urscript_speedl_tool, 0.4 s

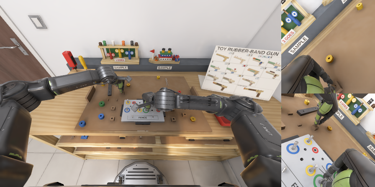R 32 439 313, -2 100 6, -31 -6 95, 0, tips 15 37 125, 16 55 126, 6 45 65, -10 42 58, -22 41 53. L -126 443 459, -1 100 0, -18 -1 -98, 0, tips 15 -38 125, 16 -56 126, 7 -45 65, -10 -41 59, -22 -41 53. Base. Head 0 46. Camera 493, 0 72 69, 100 0 0

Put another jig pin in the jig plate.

speedl(in_tool([0.000, 0.000, 0.000, 0.00, 0.00, 0.00]), a=5) # right
rq_move(241) # right
set_thumb([0.001, -0.030, 0.005]) # right
set_index([-0.003, 0.032, 0.005]) # right
set_middle([0.000, 0.000, 0.000]) # right
set_ring([0.000, 0.000, 0.000]) # right
set_little([0.000, 0.000, 0.000]) # right
speedl(in_tool([0.000, 0.000, 0.000, 0.00, 0.00, 0.00]), a=5) # left
rq_move(255) # left
set_thumb([0.000, 0.000, 0.000]) # left
set_index([0.000, 0.000, 0.000]) # left
set_middle([0.000, 0.000, 0.000]) # left
set_ring([0.000, 0.000, 0.000]) # left
set_little([0.000, 0.000, 0.000]) # left
set_base([0.000, 0.000, 0.000])
set_head([0.00, 0.00])
